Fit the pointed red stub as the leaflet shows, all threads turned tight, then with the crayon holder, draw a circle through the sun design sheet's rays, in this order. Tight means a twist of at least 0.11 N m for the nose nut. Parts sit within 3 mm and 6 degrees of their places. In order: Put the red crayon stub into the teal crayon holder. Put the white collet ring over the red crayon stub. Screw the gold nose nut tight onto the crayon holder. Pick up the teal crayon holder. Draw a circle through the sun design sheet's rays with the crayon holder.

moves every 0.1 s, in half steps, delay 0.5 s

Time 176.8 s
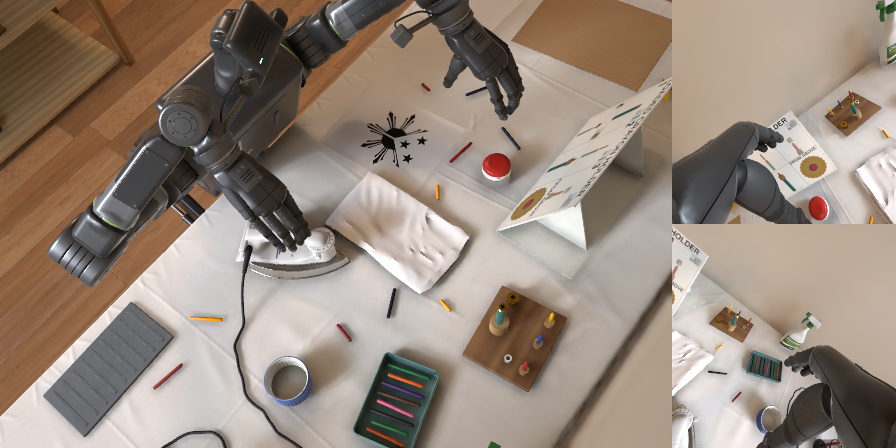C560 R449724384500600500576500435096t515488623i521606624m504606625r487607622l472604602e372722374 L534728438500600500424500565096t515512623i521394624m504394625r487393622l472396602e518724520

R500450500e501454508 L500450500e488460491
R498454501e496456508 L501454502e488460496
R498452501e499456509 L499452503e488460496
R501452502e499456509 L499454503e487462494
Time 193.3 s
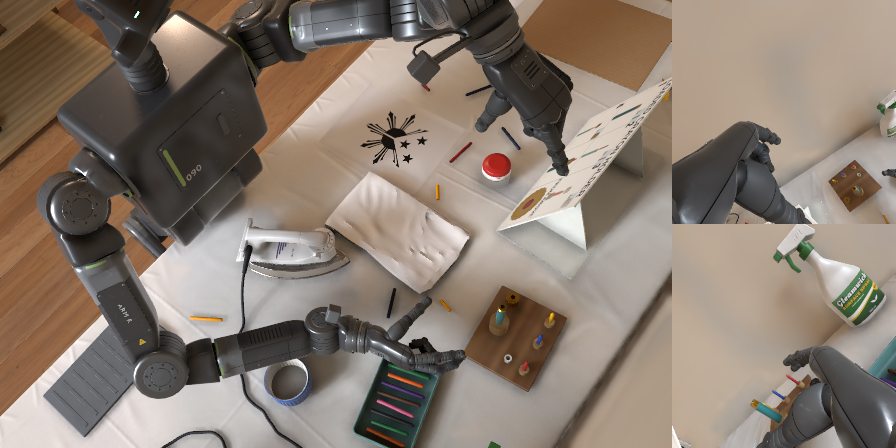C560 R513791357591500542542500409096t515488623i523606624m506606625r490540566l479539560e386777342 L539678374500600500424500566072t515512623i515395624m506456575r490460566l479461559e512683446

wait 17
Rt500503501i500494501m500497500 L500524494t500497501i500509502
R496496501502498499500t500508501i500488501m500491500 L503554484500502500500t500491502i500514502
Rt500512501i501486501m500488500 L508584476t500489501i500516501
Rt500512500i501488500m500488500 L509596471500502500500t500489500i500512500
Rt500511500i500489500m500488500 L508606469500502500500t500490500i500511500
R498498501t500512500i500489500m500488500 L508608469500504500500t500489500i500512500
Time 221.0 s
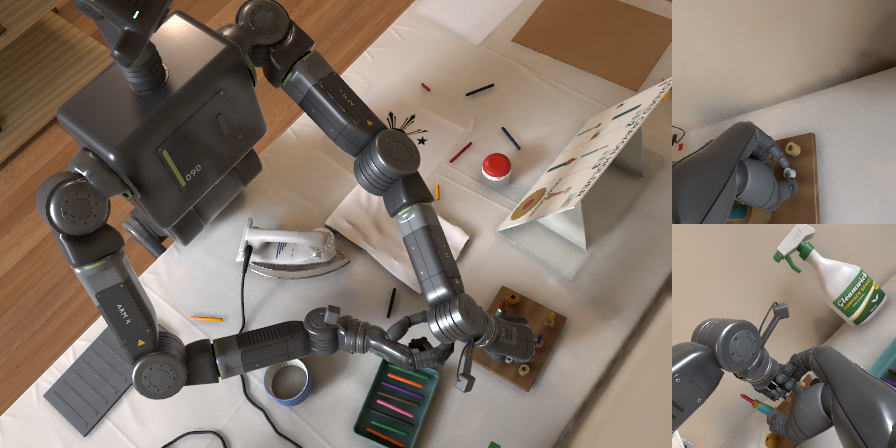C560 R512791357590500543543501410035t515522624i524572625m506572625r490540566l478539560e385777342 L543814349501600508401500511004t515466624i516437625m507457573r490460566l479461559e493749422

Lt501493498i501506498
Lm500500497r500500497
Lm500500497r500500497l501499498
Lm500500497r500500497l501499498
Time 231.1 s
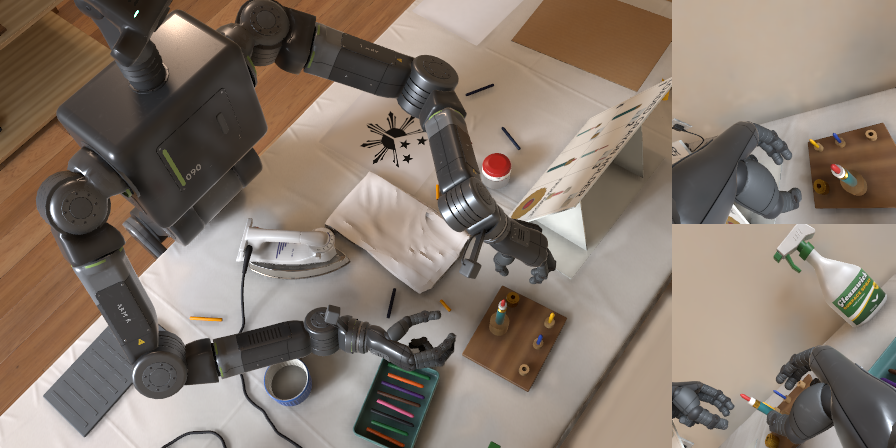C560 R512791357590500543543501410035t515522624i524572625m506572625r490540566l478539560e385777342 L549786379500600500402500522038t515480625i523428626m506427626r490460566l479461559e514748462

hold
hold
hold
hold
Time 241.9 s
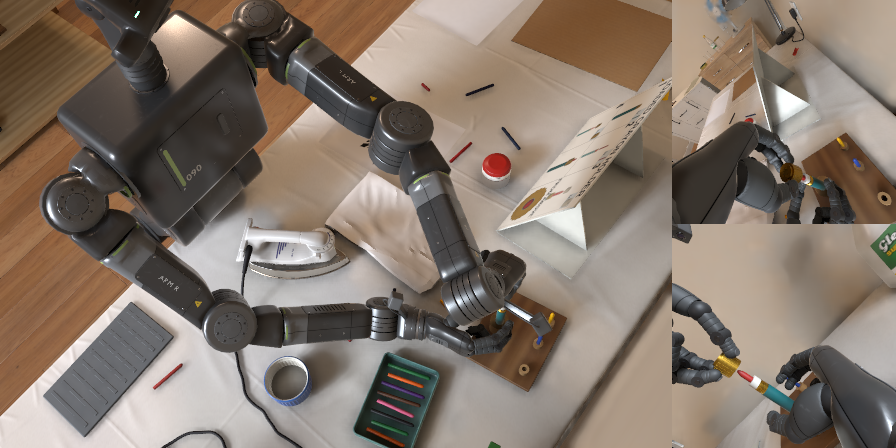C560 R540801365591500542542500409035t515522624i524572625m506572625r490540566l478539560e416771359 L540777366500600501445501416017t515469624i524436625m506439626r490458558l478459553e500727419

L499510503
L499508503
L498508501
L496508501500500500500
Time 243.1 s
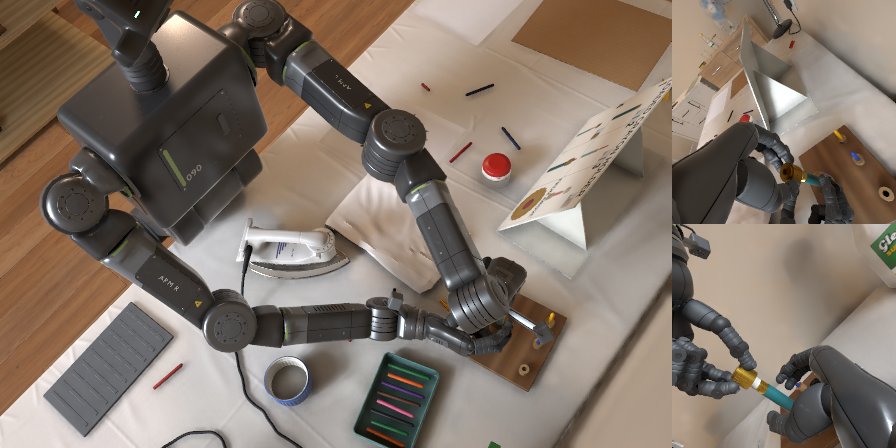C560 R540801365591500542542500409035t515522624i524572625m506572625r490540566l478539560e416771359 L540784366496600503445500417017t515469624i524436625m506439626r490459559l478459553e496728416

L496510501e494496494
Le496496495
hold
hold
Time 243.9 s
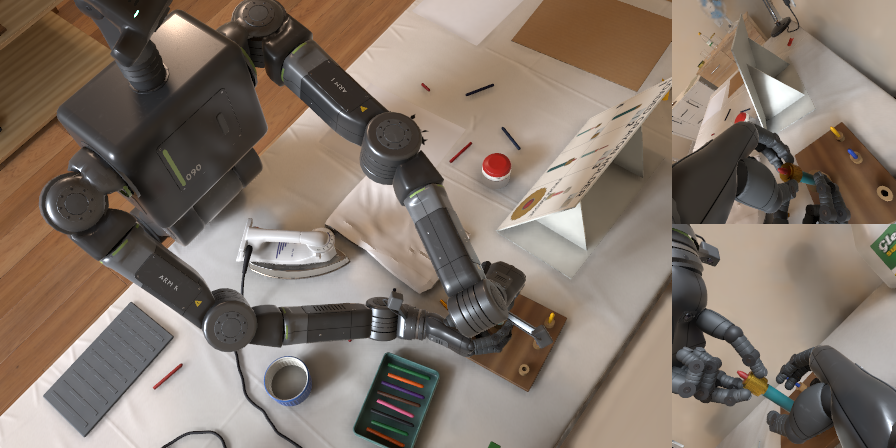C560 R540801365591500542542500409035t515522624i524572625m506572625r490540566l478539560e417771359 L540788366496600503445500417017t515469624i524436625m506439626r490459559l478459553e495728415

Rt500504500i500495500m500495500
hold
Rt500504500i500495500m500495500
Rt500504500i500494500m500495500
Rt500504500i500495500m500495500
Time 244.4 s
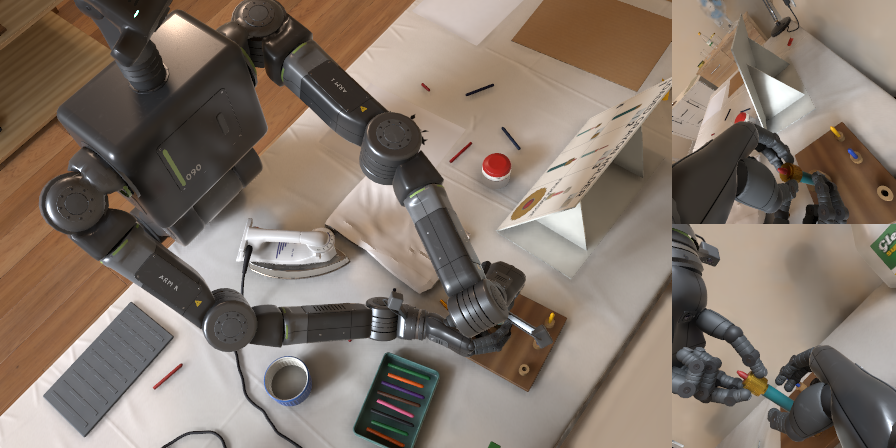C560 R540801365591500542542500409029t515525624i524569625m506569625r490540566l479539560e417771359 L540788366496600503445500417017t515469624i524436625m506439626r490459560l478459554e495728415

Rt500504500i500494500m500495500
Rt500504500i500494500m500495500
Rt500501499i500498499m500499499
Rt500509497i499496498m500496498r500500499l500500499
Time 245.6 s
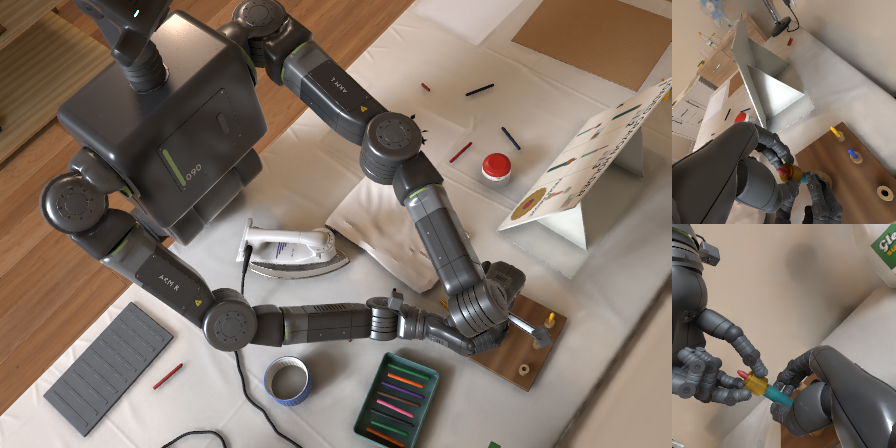C560 R540801365591500542542500409011t515533624i524558625m507559625r490540563l479539557e417771359 L540788366496600503445500416017t515469624i524437625m506439626r490459560l479459554e495728415

Rr500501497l500500498 L501500502500510500500t501490498m500505498r500499498l500500498
L501500504500516500500i499506499r500499497
L501498502500520500500t501489497i499506498l500499498
Rr500501499l500501499 L499498503500522500500t501487497m500505498r500499498
L499500503500524500500t501485496i499507498l500499499
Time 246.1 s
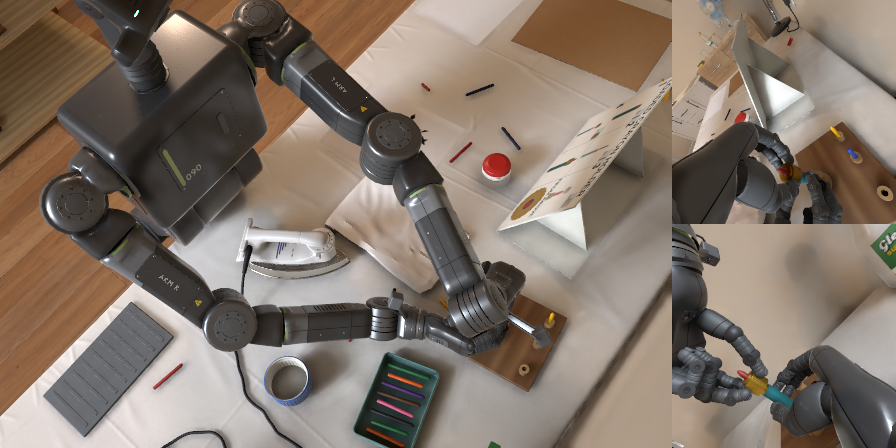C560 R540801365591500542542500409011t515533624i524558625m506559625r490540560l479540554e417771359 L540788366496600503445500417017t515469624i524437625m506439626r490459560l479459554e495728415

L499500503500528500500m500506497
Rr499501499l500501499 L498500501500530500500
L498500501500532500500i499507497
L498498501500534500500e525494529
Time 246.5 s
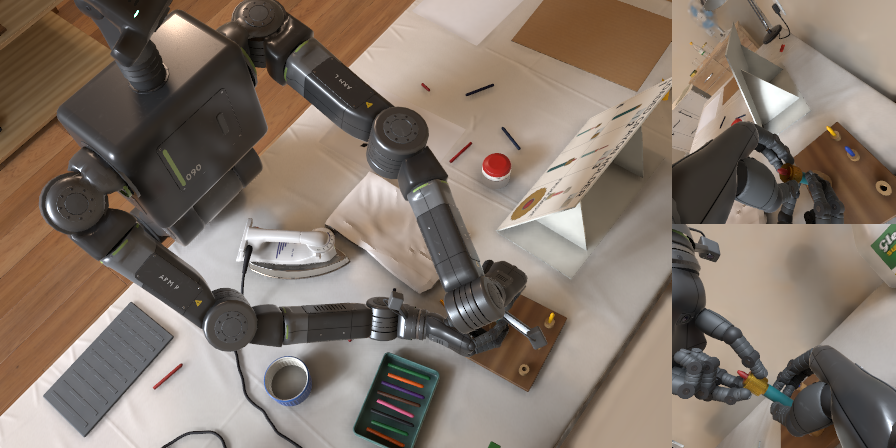C560 R540801365591500542542500409011t515533624i524558625m506559625r490541557l479540552e417771360 L541788366496600503437500422016t515469625i524437625m506440626r490458557l478459552e498729418

L498498501500536500500
L500498500500538500500
L500498500500540500500
L498498501499544498500
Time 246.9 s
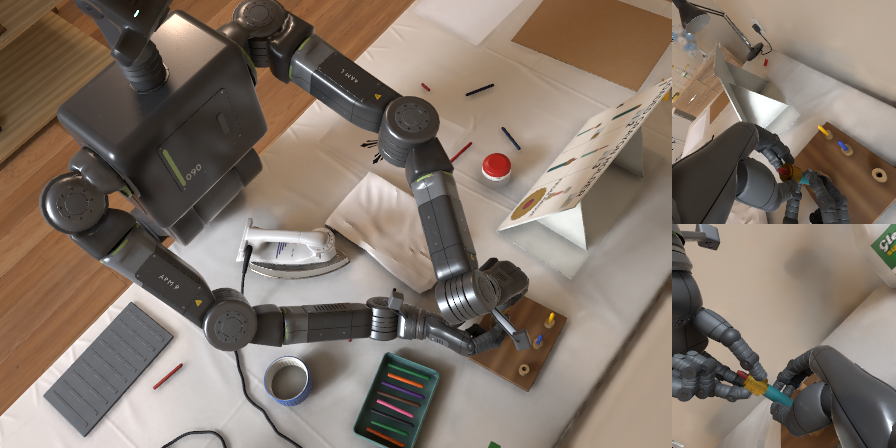C560 R540801365591500542542500409011t515533624i524558625m506559625r490542556l478541551e417771360 L541788366496600504424500435015t515469625i524437625m506440625r490457556l478458551e503730424

L498498501499548498500
L498498501500552500500
L498498501500558500500e527488550
L498498501500568500500
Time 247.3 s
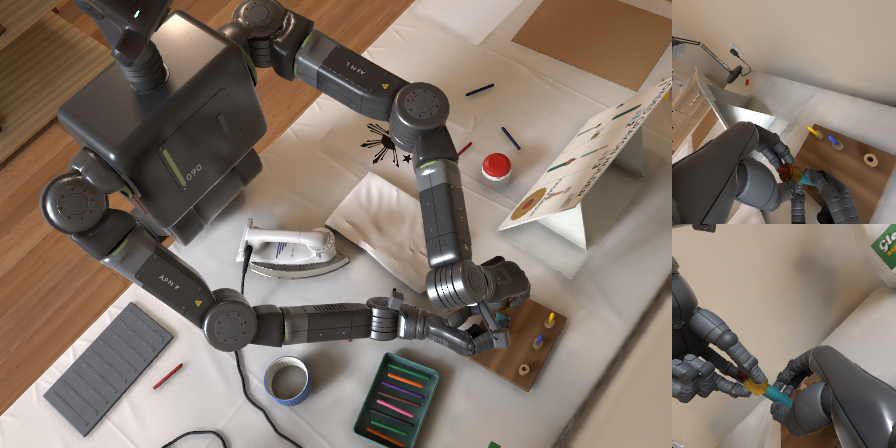C560 R540801365591500542542500409011t515533624i524558625m506559625r490542556l478542551e417771359 L541788366497600505410499456015t515469625i524438625m506440625r490457556l478458551e508729431

L497498499500580500500
L497498499500594500500e527490575
L497498499498604501500
L496498501498608501500
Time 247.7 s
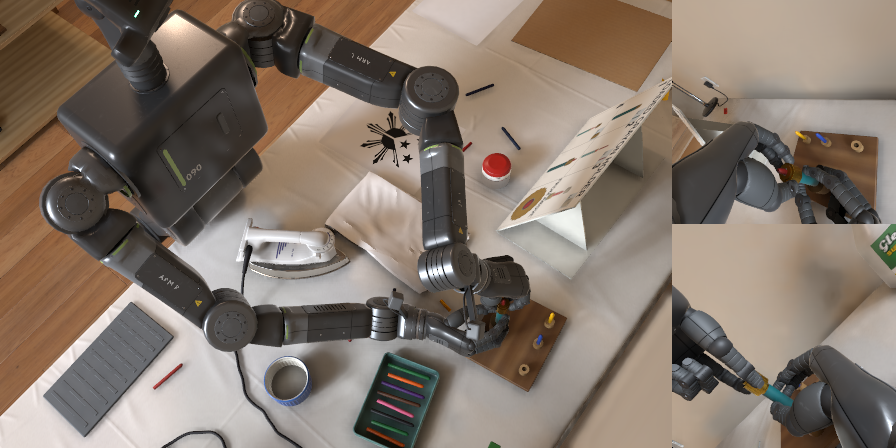C560 R540801365591500542542500409011t515533624i524559625m506559625r490542556l478542551e417771359 L541788366499600505401500487015t515469625i524438624m506440625r490457556l478458551e513728439

L496498499498602501500e514486555
L496498499498590501500e510478533
Re505494496 L497498499498580501500
L497498499498574501500
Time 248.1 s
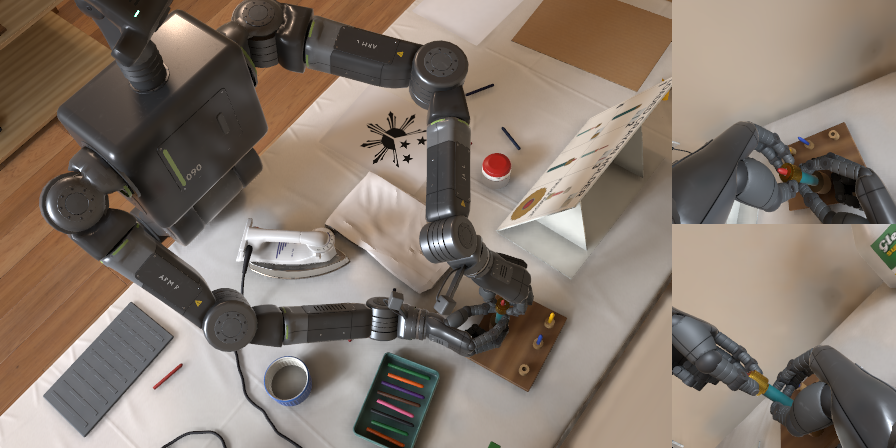C560 R540801365591500542542500409011t515533624i524559625m506559625r490542556l478542551e417771359 L541788366502600506408499540015t515469625i524438624m506440625r490457556l478458551e518726452

L497498499498572501500
L498498501498568501500
L496498499497562499500
L496498499499556498500
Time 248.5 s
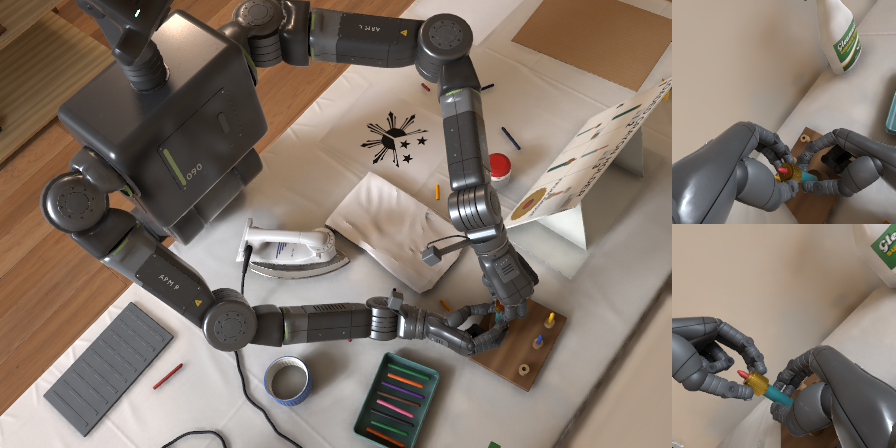C560 R540801365591500542542500409011t515533624i524558625m506559625r490542556l478542551e416771359 L540788366504600504455499589015t515469625i524438625m506440625r490457556l478458551e521723463

L496498499500550500500t501488496i498506498m501504498
L496498499500536500500t501486495i498507498m501505498
Lt500488496m500504498
L496498501500506500500t500489497i499506499m500504499
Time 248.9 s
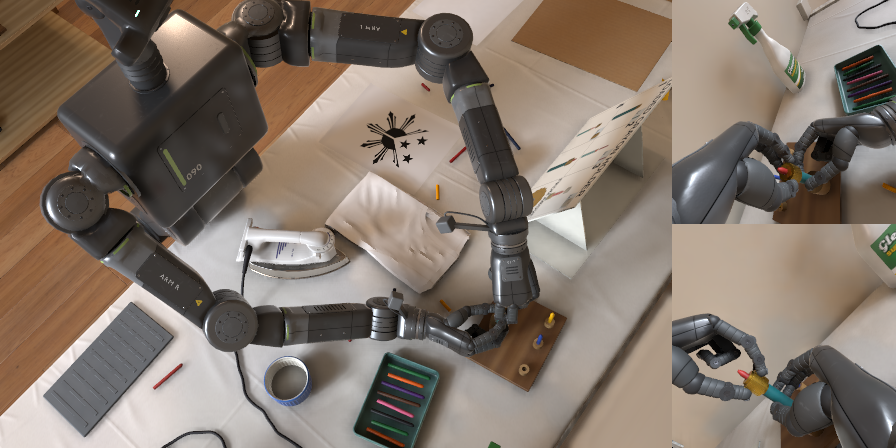C560 R540801365591500542542500409011t515533624i524558625m506559625r490542556l478542551e417770359 L541788366505600501502499600015t515469625i524437625m506440625r490457556l478458551e521725463

hold
Li499507498
L497498499500504500500m500505498
L497500499500516500500
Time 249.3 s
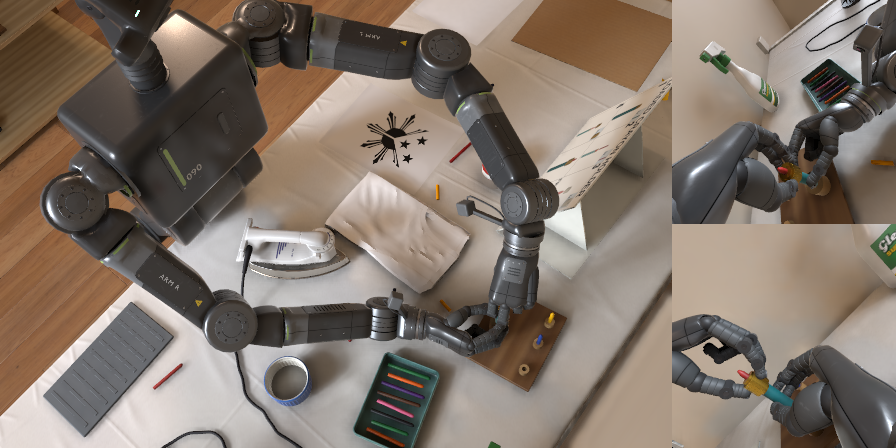C560 R540801365591500542542500409011t515533624i524558625m506559625r490542556l478542551e417770359 L540788366505600498535500594016t515469624i523437625m506439625r490457556l478458551e519729458

L498498501499530498500
L496498501499536498500
L496498501500536500500
L496498501500534500500
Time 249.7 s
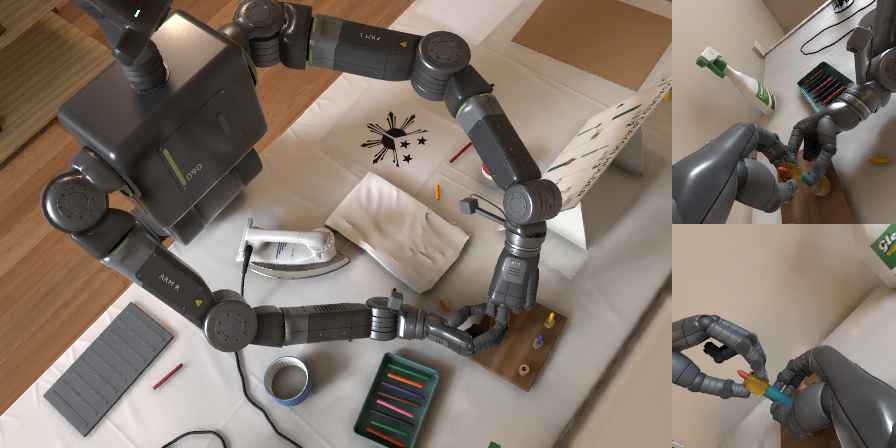C560 R540801365591500542542500409011t515533624i524558625m506559625r490542556l478542551e417770359 L540788366504600498538500593016t515469624i524437625m506439626r490457556l478458551e519729458

L496498501502530499500
L497498499502528499500
L497498499500524500500t501493498i499504499m500503499
L496498501500516500500t500498500i500501500m500501500
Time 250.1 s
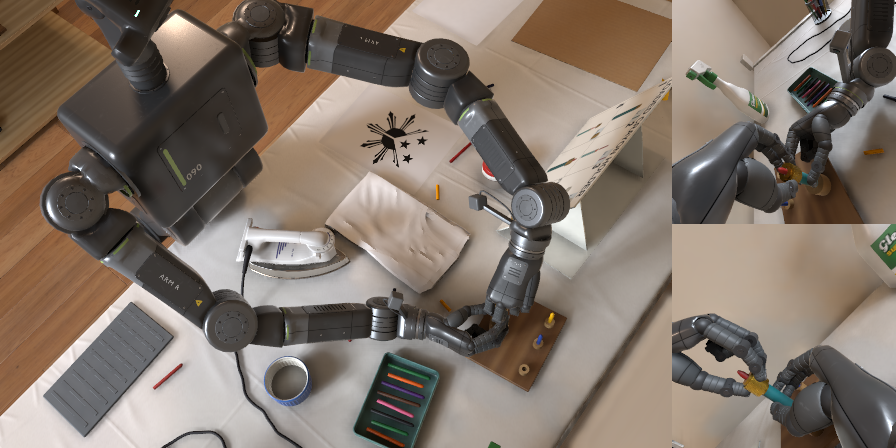C560 R540801365591500542542500409011t515533624i524558625m506559625r490542556l478542551e417770359 L540788366505600497553500585016t515469624i524437625m506440626r490457556l478458551e518730454

L496498501t500501500i500499500m500499500
L498500501t500501500i500499500m500498500
Lt500501500i500498500m500498500
Lt500502500i500497500m500497500
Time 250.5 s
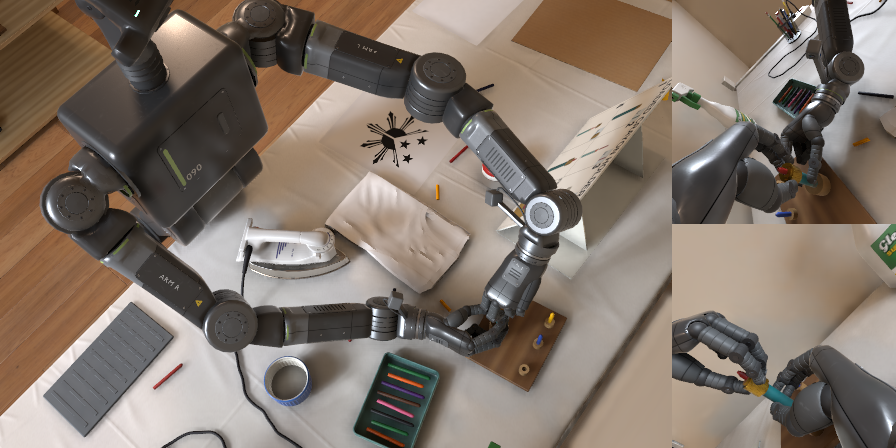C560 R540801365591500542542500409011t515533624i524558625m506559625r490542556l478542551e417770359 L540788366504600497570500571016t515469624i524438625m506440626r490457556l478458551e515730446

Lt500504500i500495500m500493500r500501502l500501501
Li500497500m500494499r500502503l501502503
Lr500503504l501502506
Lm500499500r500501506l500500504
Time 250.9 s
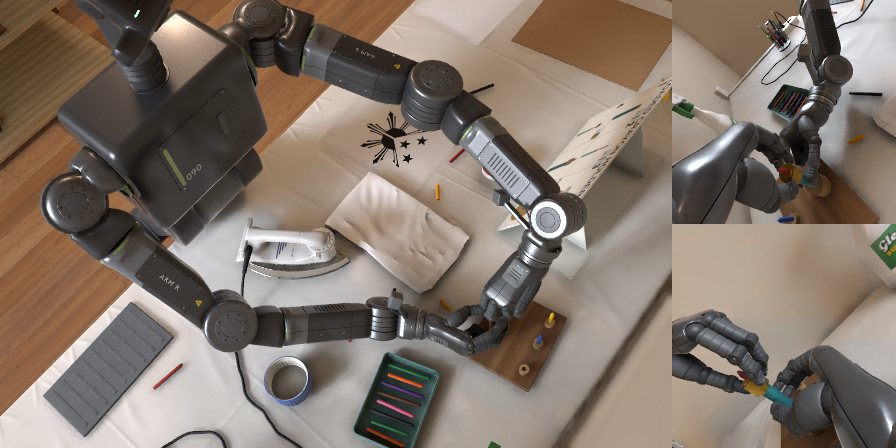C560 R540801365591500542542500409011t515533624i524558625m506559625r490542556l478542551e417770359 L540789366503600496575500566019t515471625i524436625m506438626r490457556l478458551e514730442

L498496501500492500500t501502500i500498500m500498500l500501503
L498496501500462500500m500499500r500501503l500500502e523498551
L498498501500432500500r500500502
L496496501500418500500r500500502l500500502e532484588
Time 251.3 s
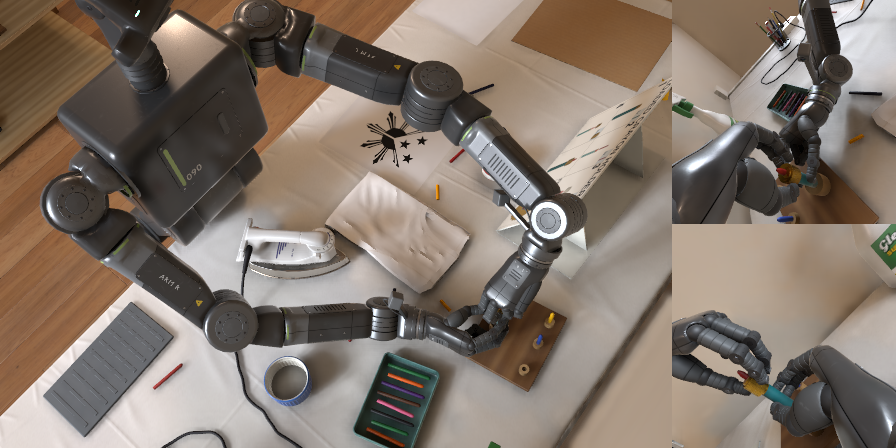C560 R540801365591500542542500409011t515533624i524558625m506559625r490542556l478542551e417770359 L540789366503600496575500566028t514474625i524432625m506432626r490458558l478459552e514730442

L496496499501414502500
L497496497501416502500
L495498498498424501500r500500501l501500501e512462532
L497496499498430501500
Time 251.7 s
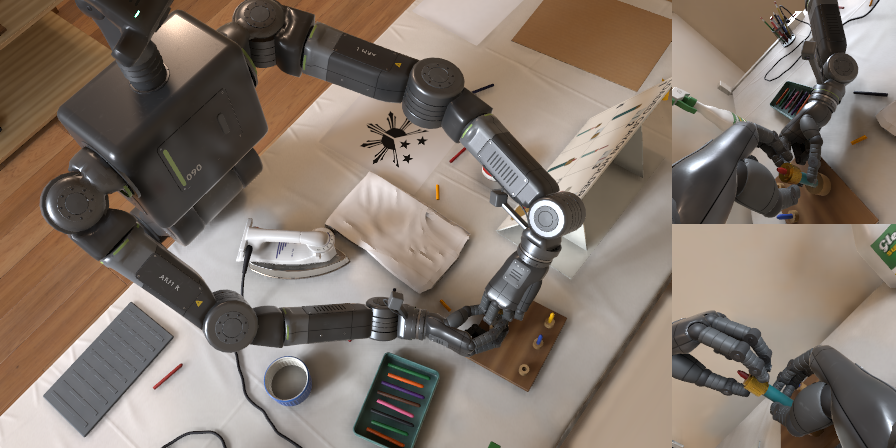C560 R540801365591500542542500409011t515533624i524558625m506559625r490542556l478542551e417770359 L541789366504600497568499573031t515476625i524430625m506430625r490460564l478461557e516730446

L498496501498432501500e505452502
L498498501499430503500
L496496499499428503500
L497498499501428502500
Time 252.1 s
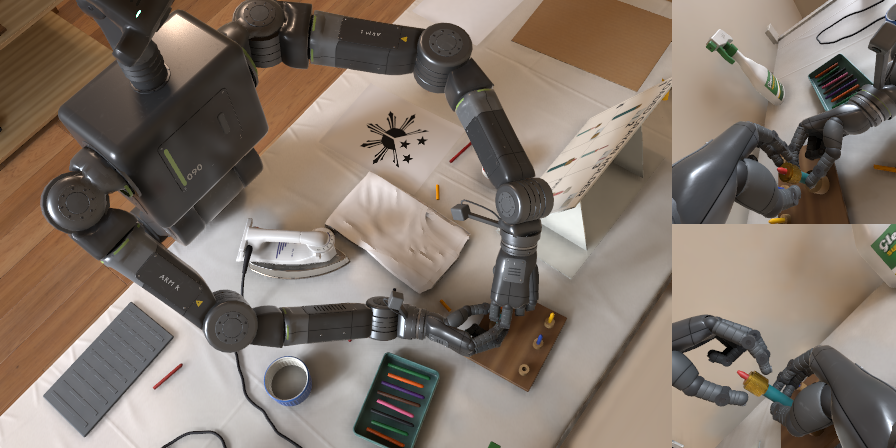C560 R540801365591500542542500409011t515533624i524558625m506559625r490542556l478542551e417770358 L541789366504600501517498599032t515477625i524430625m506430625r490460566l478461559e520726461

L499496498500418500500
L499498498500406500500e489504453
L497496499497394499500
L500496500497388499500
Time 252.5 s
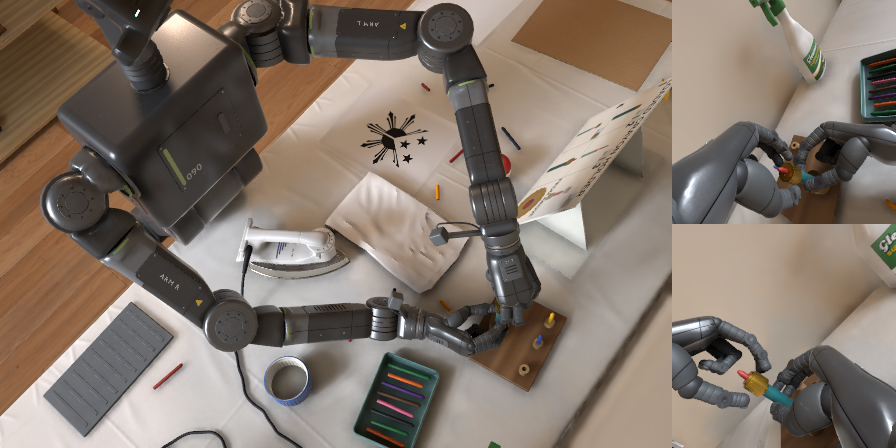C560 R540801365591500542542500409011t515533624i524558625m506559625r490542556l478542551e417770359 L541789366503600502469499595032t515477625i524430625m506430625r490460566l479461560e522717463

L498496501500382500500e466514406
L496500501500382500500
L496496501500382500500
L496498501500384500500
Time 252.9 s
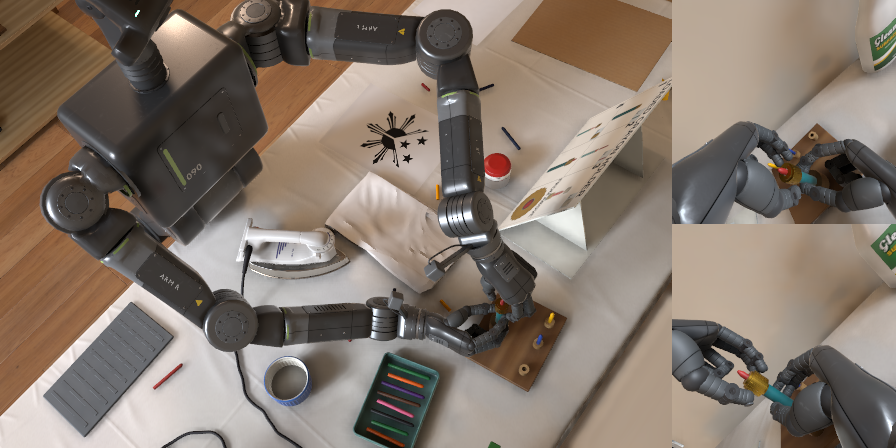C560 R540801365591500542542500409011t515533624i524558625m506559625r490542556l478542551e417770359 L541789366501600502423499564032t515477625i524430625m506430625r490460566l479461560e521717457

L494498502500392500500e431522404
L492500503500406500500
L494498502500432500500t500494500i500504500m500505500
L495500504500464500500
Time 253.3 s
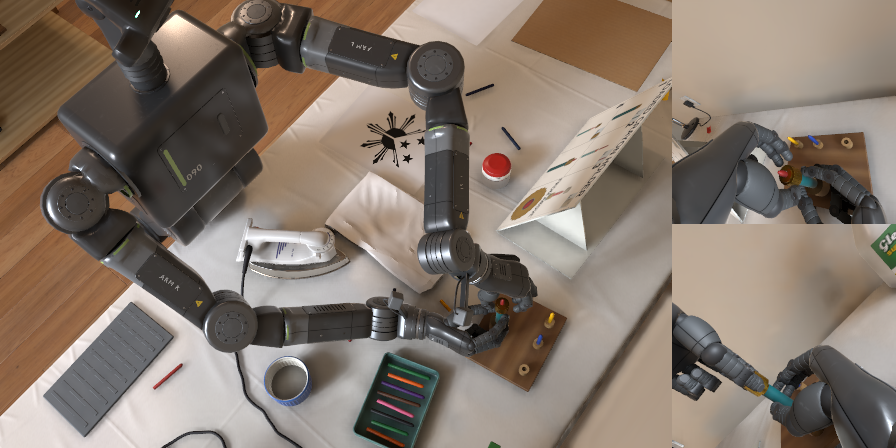C560 R540801365591500542542500409011t515533624i524558625m506559625r490542556l478542551e417770358 L541788366500600501400500491032t515477625i524430625m506430625r490460566l479461560e515720441

Li500504500m500505500
Lt499500500i500505500m500505500
L499498503m500505500
Li500505500m500505500
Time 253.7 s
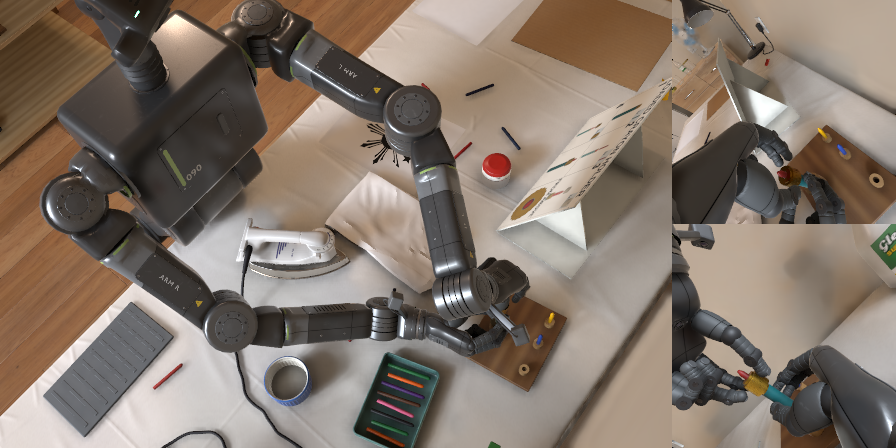C560 R540801365591500542542500409011t515533624i524558625m506559625r490542556l478542551e417770359 L541788366500600499432500426032t515477625i524430625m506430625r490460566l479461560e503724423

Li500505500m500505500
Li500505500m500505500
Li500503500m500500499
Lt501491498i499501499m500502499r500500499l500500499
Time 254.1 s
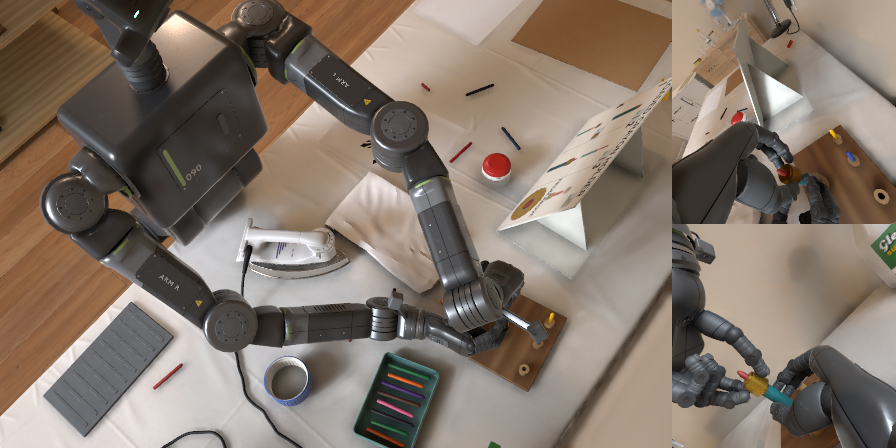C560 R540801365591500542542500409011t515533624i524558625m506559625r490542556l478542551e417770359 L541789366500600499445500417022t515472625i524435625m506436625r490460566l479461560e499725418

Lt501485497i499503499m500504498r500500497l500500497
Lt502485496i499505498m500506498
Lt501489497m500505498r500500497
Lr500500497l501499498
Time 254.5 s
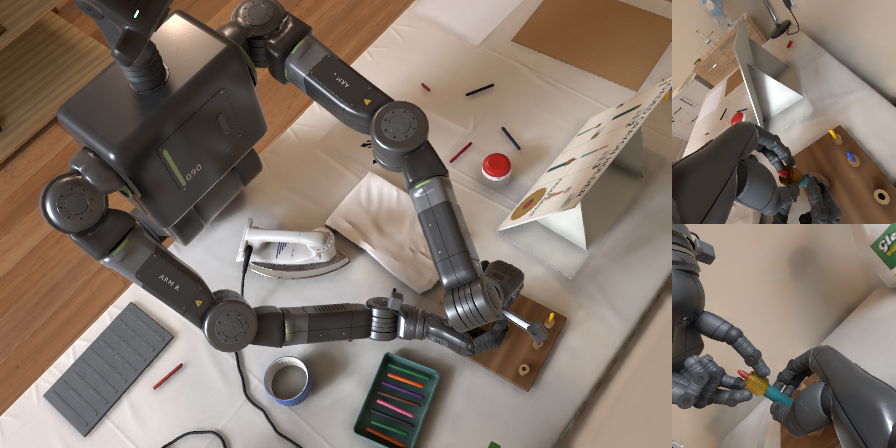C560 R540801365591500542542500409011t515533624i524558625m506559625r490542556l478542551e417770359 L541789367500600500445500417019t515474625i524440626m506441626r490460566l479461560e499725418

Lm499506497r500500497l501499498
Lr500500497l501499498
Lr500500497l500500498
hold
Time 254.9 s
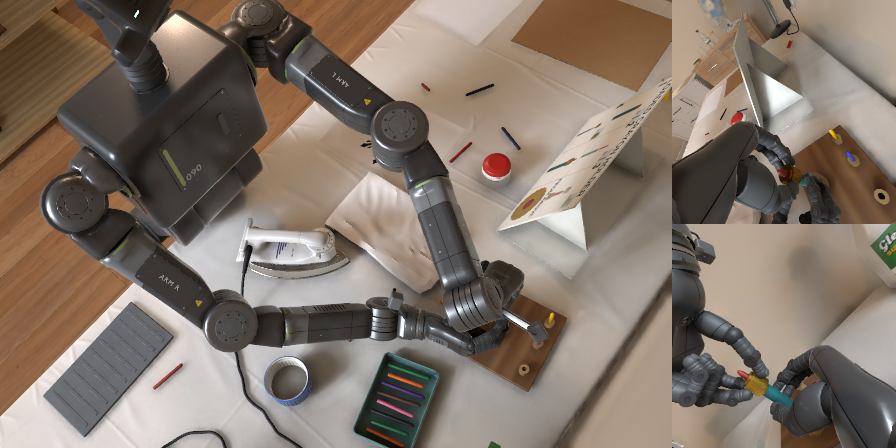C560 R540801365591500542542500409011t515533624i524558625m506559625r490542556l478542551e417770359 L541789366500600500445500417017t515471625i524439626m506440625r490460564l479460557e499725418

Lm500505498r500499497l500500498
L498496501
hold
Lr499499499l500499499
L498496501
hold
Lr500499499l500500499
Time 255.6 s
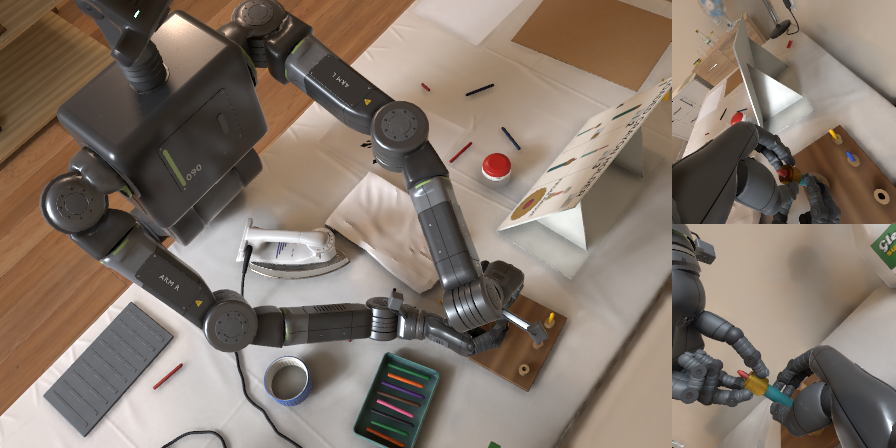C560 R540801365591500542542500409011t515533624i524558625m506559625r490542556l478542551e417770359 L541789366500600500445500417016t515471624i524440625m506441625r491460558l479460553e499725418

hold
L498494501500510500500
L497494499500520500500
L498494501500526500500
L496496501500528500500
L498496501500532500500
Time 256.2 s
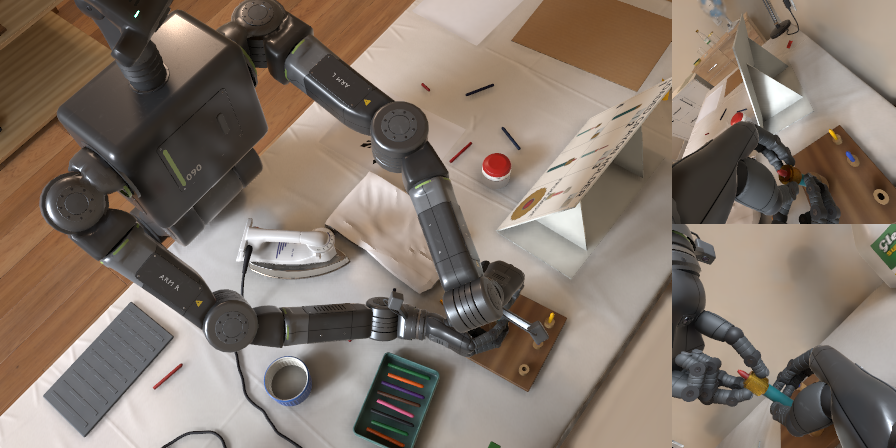C560 R540801365591500542542500409011t515533624i524558625m506559625r490542556l478542551e417770359 L541789366500600500445500417016t515472624i524440625m506441625r490458556l478458552e499725418

L497496499500534500500
L497496499500536500500e524486525
L498496501500538500500
L498494501500542500500t500490498m500504499r500499500
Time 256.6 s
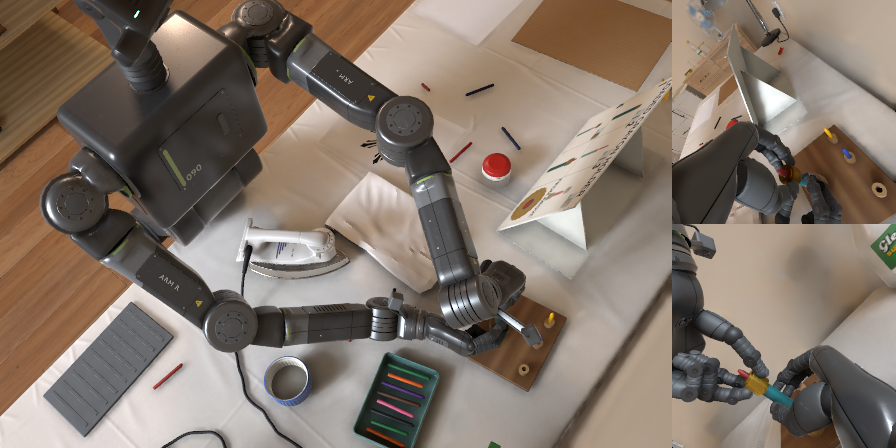C560 R540800365591500542542500409011t516533624i524558625m506559625r490542556l478542551e417770359 L541788366500600500436500423016t515471624i524440625m506441625r490458556l478459551e502725421

L498494501500544500500
L498496501500548500500
L498496501500552500500
L497496499498560501500e527484552
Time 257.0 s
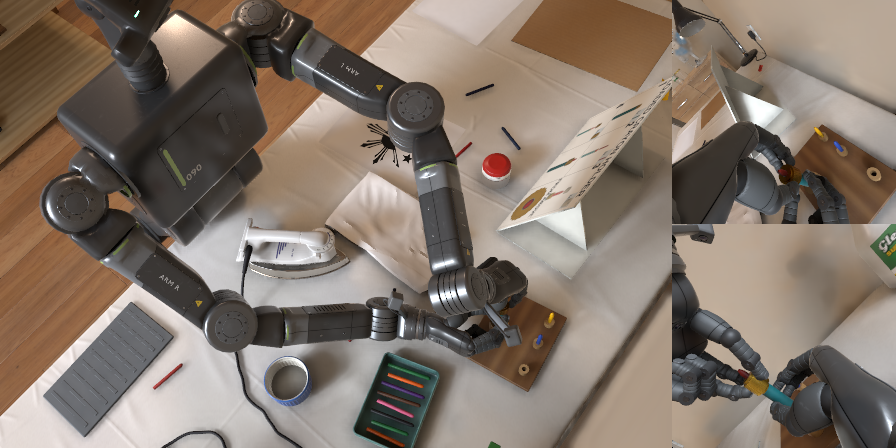C560 R540801365591500542542500409011t516533624i524558625m506559625r490542556l478542551e417770359 L541789366500600500420500440016t515471624i524440625m506441625r490458556l478459551e507724427

L497496499498568501500
R498496501 L498496501500582500500t499490497i498506498
L498496501500596500500e530488576
L497496499500608500500
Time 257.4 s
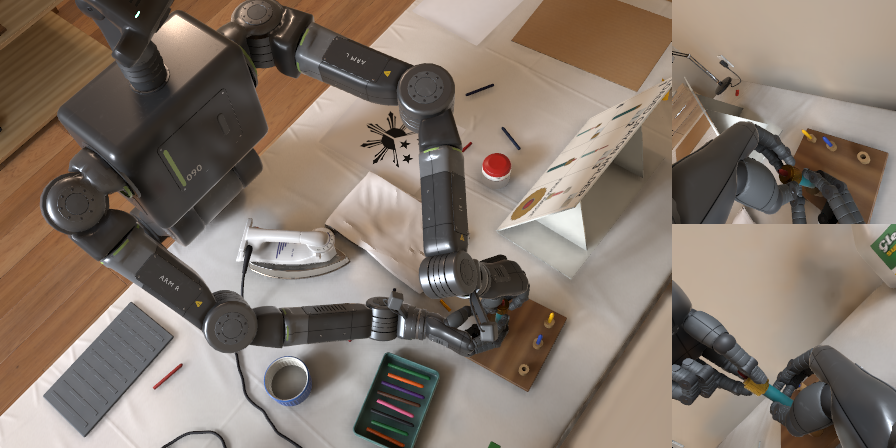C560 R540800365591500542542500409011t516533624i524558625m506559625r490542556l478542551e417770358 L541788366500600501405500467016t515471625i524440625m506441625r490457556l478459551e512721435

L496496499498608501500t499488497i499507498m500505498e520488572
L496496499498598501500t499487496i499508497m500506497e512482551
L498496501498582501500t499486496
L497496499498572501500
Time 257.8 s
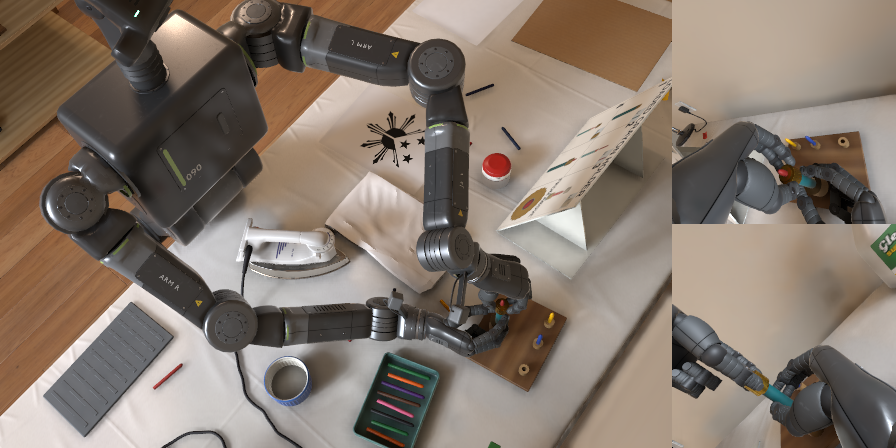C560 R540801365591500542542500409011t516533624i524558625m506559625r490542556l478542551e417770359 L541789366500600501401500514016t515471625i524440625m506441625r490457556l478459551e517719446

L498496501498568501500
L498496501500566500500t500488497i498507498
L498496501500562500500
L497496499500560500500t500491498i499506498m500504498
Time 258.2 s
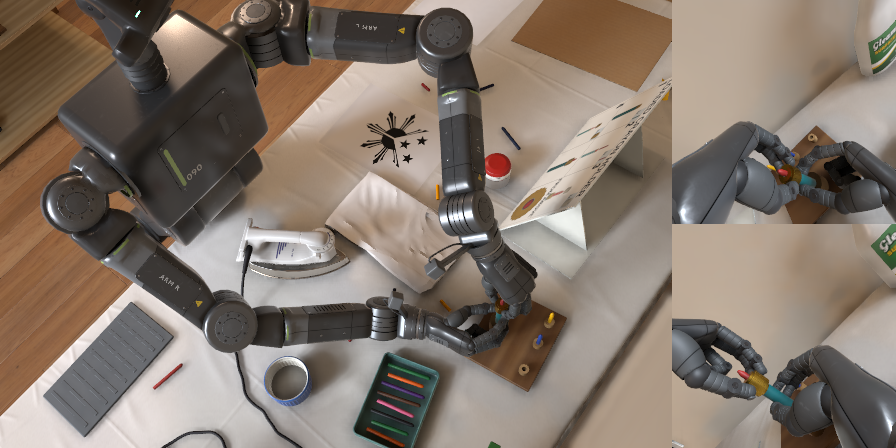C560 R540800365591500542542500409011t516533624i524558625m506559625r490542556l478542551e417770358 L541788366500600501435500576016t515471624i524440625m506441625r490457556l478459551e521716460

L496496499500558500500
L496496499500554500500t499491498
L496496499498550501500
L496496499498546501500
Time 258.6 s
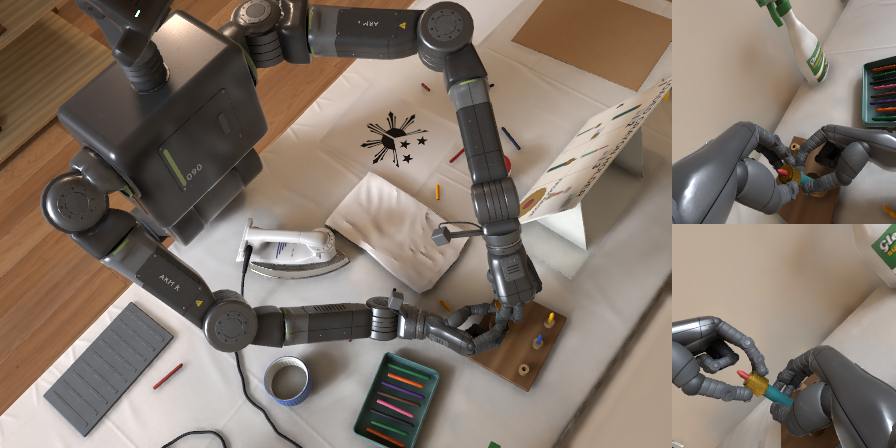C560 R540800365591500542542500409011t516533624i524558625m506559625r490542556l478542551e417770359 L541789366500600500478500598016t514471624i524440625m506441625r490457556l478459551e522717463

L496496501499536498500e492504471
hold
hold
hold
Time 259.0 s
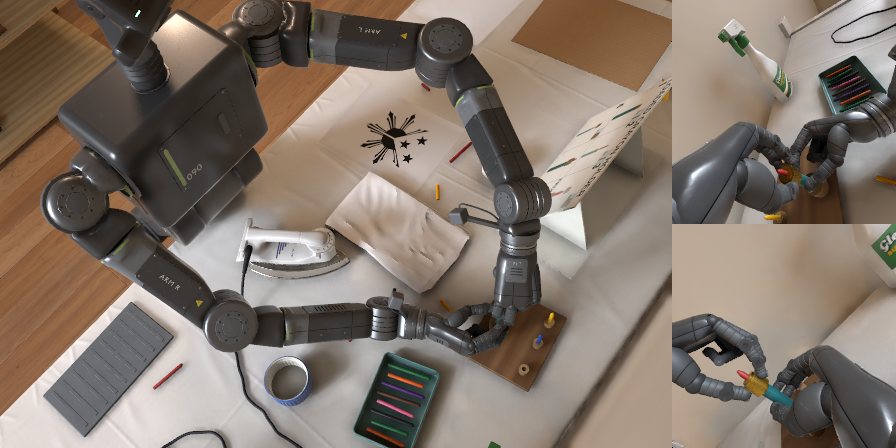C560 R540800365591500542542500409011t516533624i524558625m506559625r490542556l478542551e417770359 L541788366500600500517500599016t515471624i524440625m506441625r490457556l478459551e520724460

L498496501500514500500
L497496499500528500500
L497496499500534500500
L496496499500532500500
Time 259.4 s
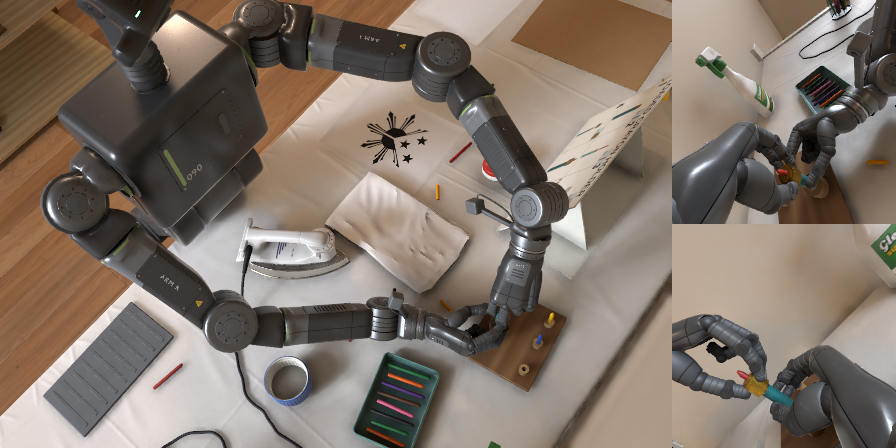C560 R540800365591500542542500409011t516533624i524558625m506559625r490542556l478542551e417770359 L540788366500600499540500592016t514471625i524440625m506441625r490457556l478459551e519726455

L496496501500530500500
L496496501500526500500t500493498i499504499m500503499
L496496501500516500500t500498500i500501500m500501500
Lt500501500i500499500m500499500
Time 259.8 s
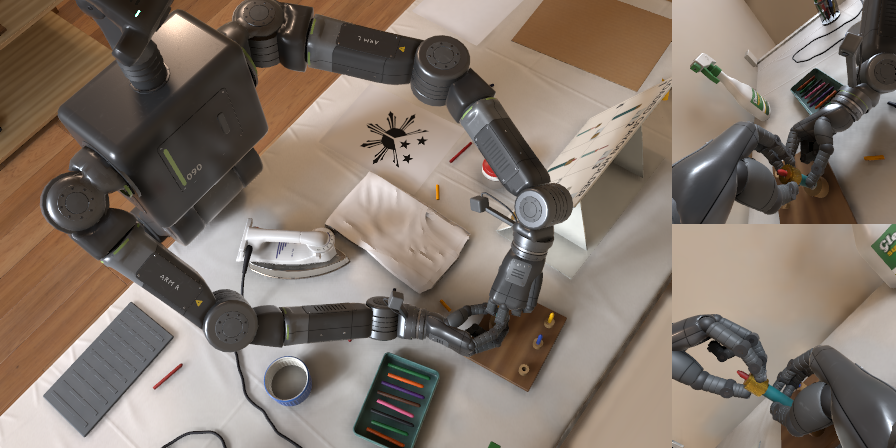C560 R540800365591500542542500409011t516533624i524558625m506559625r490542556l478542551e417770359 L540788366500600499548501588016t514471625i524440625m506441625r490457556l478459551e518727452

Lt500501500i500499500m500499500
Lt500502500i500498500m500498500
Lt500502500i500498500m500497500
Lt500505500i500494500m500493500r500501501l500501501
